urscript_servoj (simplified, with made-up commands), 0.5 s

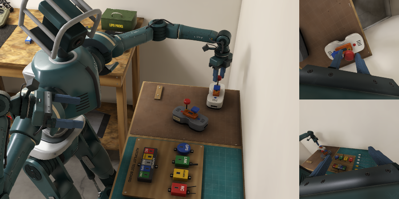R joints 25 69 58 139 -64 90 21, 261 -279 461, 79 54 -29, 58 -81 8, 110. L joints 88 66 -89 60 -90 89 148, 490 556 120, 1 0 -100, 44 90 0, 38. Torso joints 412. Base. Camera 774 -985 1162, -30 73 -61, 92 39 1
right: servoj([0.4447, 1.1981, 1.0179, 2.4254, -1.1181, 1.5787, 0.3601])
right: rq_move(0)
left: servoj([1.5416, 1.1584, -1.5493, 1.0540, -1.5779, 1.5530, 2.5833])
left: rq_move(167)
set_torso([0.412])
set_base([0.000, 0.000, 0.0000])

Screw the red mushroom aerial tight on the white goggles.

left: servoj([1.5412, 1.1591, -1.5485, 1.0537, -1.5770, 1.5524, 2.5902])
left: rq_move(200)
set_base([0.000, 0.000, -0.0003])
